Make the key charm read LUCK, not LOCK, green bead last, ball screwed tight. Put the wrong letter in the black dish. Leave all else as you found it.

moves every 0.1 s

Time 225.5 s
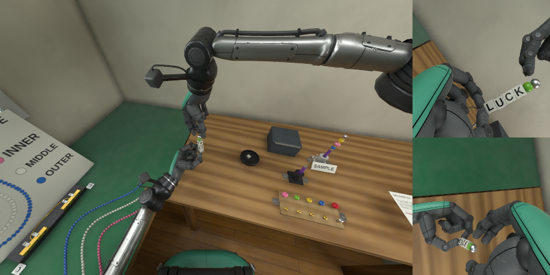C546 R495573326529590469443543570030t515524624i524569626m506569625r490540566l479539560e575514295 L497596327595481526526500404000t518463606i520445609m507455563r490457556l478458551e437604210 E500538

R498501496499446500500e497512504
R499500496499446500500e495510504
R499500496499446500500e496509503
R500500496499447499500
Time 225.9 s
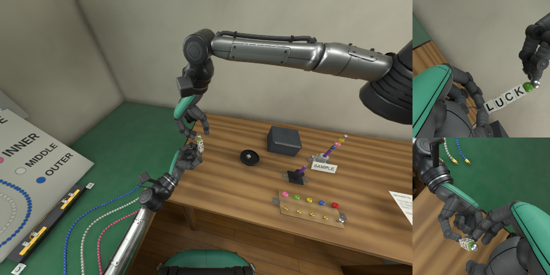C546 R495573326544590497410544509030t515524624i524569626m506569625r490540566l479539560e574519296 L497596327595481526526500404000t518463606i520445609m507455563r490457556l478458551e437604210 E500538

R501500496499447499500
R502500496499446499500
R503500496499446499500e494507502
R503500496499446499500e492503502
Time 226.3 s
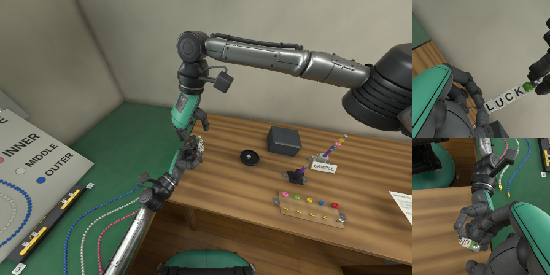C546 R495573325534590528431544443030t515524624i524569626m506569625r490540566l479539560e570523298 L497596327595481526526500404000t518463606i520445609m507455563r490457556l478458551e437604210 E500538

R503500498499446500500e492502502
R503501499499446499500 Lt502491495i500510493
R504500499499446499500
R504500500499446499500e496502501
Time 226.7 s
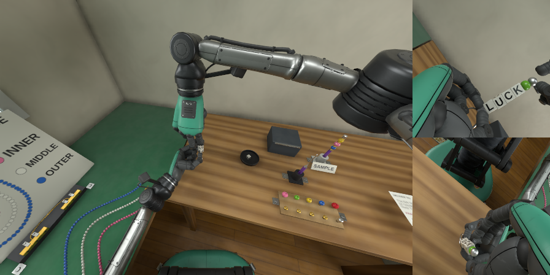C546 R496573325505590543492543410030t515524624i524569626m506569625r490540566l479539560e568525298 L497596327595481526526500404000t518463606i519445608m507455563r490457556l478458551e437604210 E500538

R504500501499447499500e498499500 Lt502493497i501507496
R504500501499447499500e499499500 Lt501496498i501504497
R504500501499448499500e500499500
R503500502499457499500e502495499
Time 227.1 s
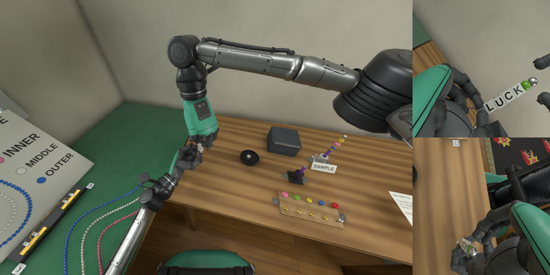C546 R496573325475591534557542429030t515524624i524569626m506569625r490540566l479539560e568525298 L497596327595481526526500404000t519463606i519445608m507455563r490457556l478458551e437604210 E500538

R501499502500469499500e501487498
R500500501500483499500
hold
hold
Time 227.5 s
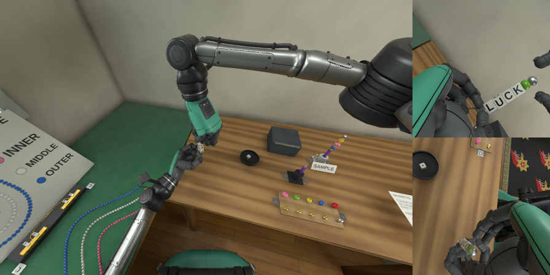C546 R496573326469591528571541443030t515524624i524569626m506569625r490540566l479539560e568521298 L497596327595481526526500404000t519463606i519445608m507455563r490457556l478458551e437604210 E500538

hold
R498503502498500498500t500505500i500494500m500495500
R496505504496500496500
R497506503t500505500i500494500m500495500
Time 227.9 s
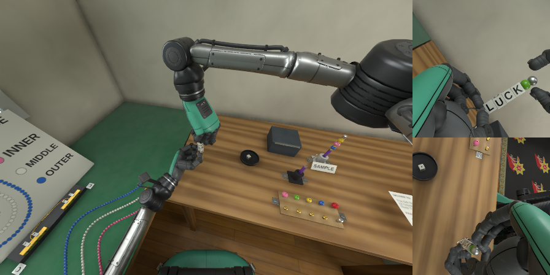C546 R495575327472593525572537441021t515529624i524564626m506565625r490540566l479539560e565522298 L497596327595481526526500404000t519463606i519445608m507455563r490457556l478458551e437604210 E500538

R499504501499501499500t500504500i500494500m500495500
Rt500504500i500494500m500495500
R501500499500500500500t500504500i500494500m500495500
Rt500504500i500494500m500495500
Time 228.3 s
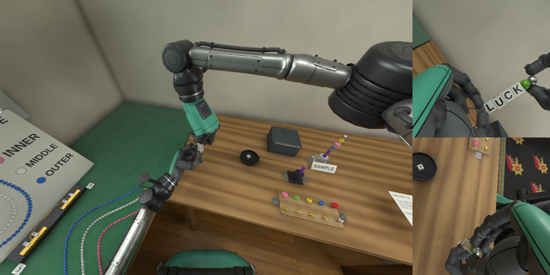C546 R495576326473593524572536441010t516533624i524557626m506559625r490540566l479539560e564522299 L497596327595481526526500404000t519464606i519445608m507455563r490457556l478458551e437604210 E500538

Rt499505500i500494500m500495500
Rt499503500i499494499m500495500
Rt500504499i499498499m500499499
Rt501509497i499498498m500497498r500500498l500500498
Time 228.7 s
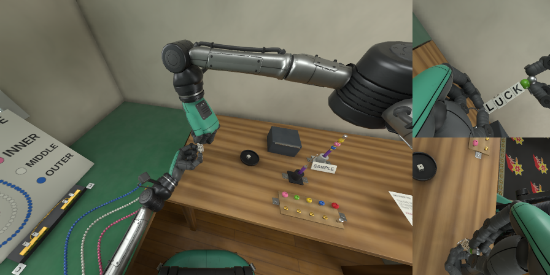C546 R495576326473593524572536441006t515534625i524553626m506557626r490540566l479539560e565523299 L497596327595481526526500404000t519464606i519445608m507455563r490457556l478458551e437604210 E500538

Rr500500497l501500497
Rt500505498i499498499m500497498r500500497
Rr500500497l501501497
R499500500500502500500t500506498m499496498r500500497
